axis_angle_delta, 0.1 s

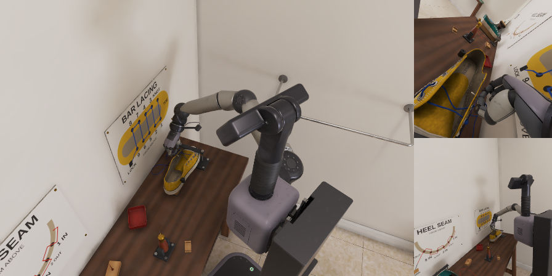R 532 -67 105, -3 -1 -100, -17 99 0, 0, tips 14 34 90, 16 44 92, 5 37 53, -8 37 47. Base. Camera -161 426 1098, 48 -49 -73, -71 -71 0

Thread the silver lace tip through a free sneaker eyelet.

position: -0.3 0.0 -0.1; rotation: 0.20 0.98 -0.01 0.6; thumb: 0.4 1.2 -0.7; index: 0.3 -1.4 -1.1; middle: 0.0 0.0 0.0; ring: 0.0 0.0 0.0
base: 0.0 0.0 0.0
